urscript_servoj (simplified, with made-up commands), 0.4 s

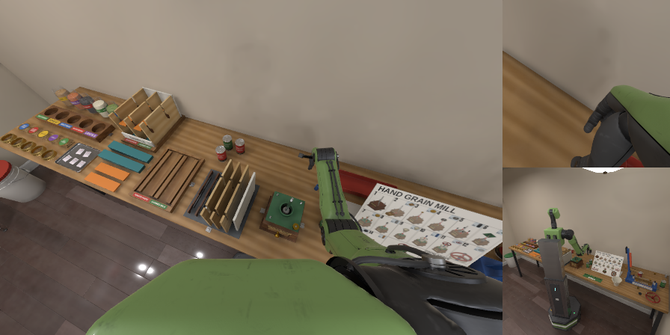R joints 19 14 74 -59 22, 587 -302 92, -2 0 -100, 92 -39 -2, 23, tips 15 20 124, 15 73 126, 7 44 74, -10 40 66. Torso joints 922. Base. Head 0 58. Camera 119 0 803, 53 0 -85, 0 -100 0
servoj([0.3309, 0.2403, 1.2871, -1.0378, 0.3841])
rq_move(193)
set_thumb([0.015, 0.020, 0.124])
set_index([0.015, 0.073, 0.126])
set_middle([0.007, 0.044, 0.074])
set_ring([-0.010, 0.040, 0.066])
set_torso([0.922])
set_base([0.000, 0.000, 0.0000])
set_head([0.0003, 1.0110])

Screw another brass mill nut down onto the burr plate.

servoj([0.3866, 0.3390, 1.0570, -0.8930, 0.5401])
set_thumb([0.015, 0.021, 0.124])
set_base([0.000, 0.000, -0.0005])
